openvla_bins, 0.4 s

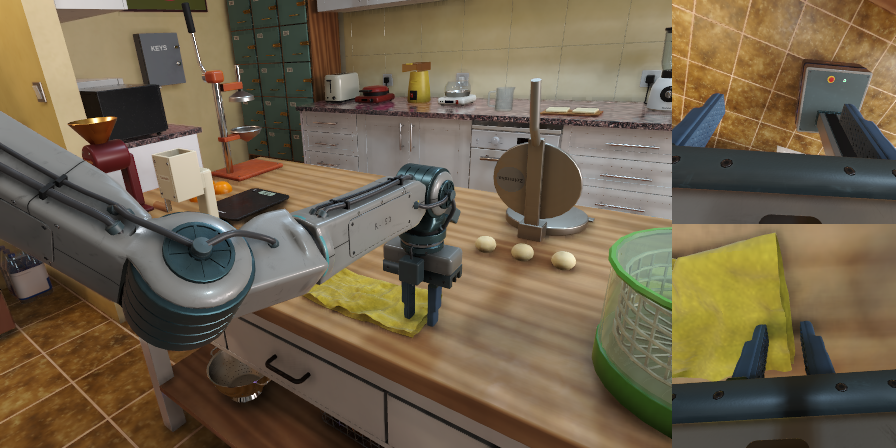R 137 144 695, 6 92 38, 80 18 -57, 30. L -894 -235 949, 6 92 38, 92 9 -38, 110. Camera 427, -6 -92 -38

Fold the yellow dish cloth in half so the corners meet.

128 130 128 128 128 128 0 128 128 128 128 128 128 255
